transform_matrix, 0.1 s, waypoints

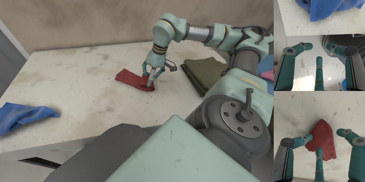R 359 -396 851, 11 8 -99, 43 90 12, 59, tips 0 -29 147, 48 28 147, -25 14 147. L 491 296 898, 0 -25 -97, -1 -97 25, 39, tips 0 28 146, 24 -14 147, -24 -14 146. Base. Head -42 50. Camera 82 -52 1260, 48 -43 -77, -67 -74 0
right matrix: -0.898 0.427 0.109 0.359 0.436 0.896 0.082 -0.396 -0.063 0.122 -0.991 0.851; gripper: 0.059; thumb: 0.000 -0.029 0.147; index: 0.048 0.028 0.147; middle: -0.025 0.014 0.147
left matrix: 1.000 -0.010 0.000 0.491 -0.010 -0.967 -0.254 0.296 0.002 0.254 -0.967 0.898; gripper: 0.039; thumb: 0.000 0.028 0.146; index: 0.024 -0.014 0.147; middle: -0.024 -0.014 0.146
base: 0.000 0.000 0.000
head: -0.731 0.873

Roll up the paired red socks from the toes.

right matrix: -0.935 0.330 0.131 0.360 0.345 0.931 0.116 -0.404 -0.083 0.154 -0.985 0.843; gripper: 0.058; middle: -0.024 0.014 0.147
left matrix: 1.000 -0.010 -0.001 0.491 -0.010 -0.967 -0.255 0.297 0.002 0.255 -0.967 0.897; gripper: 0.040; thumb: 0.000 0.028 0.147; index: 0.024 -0.015 0.147
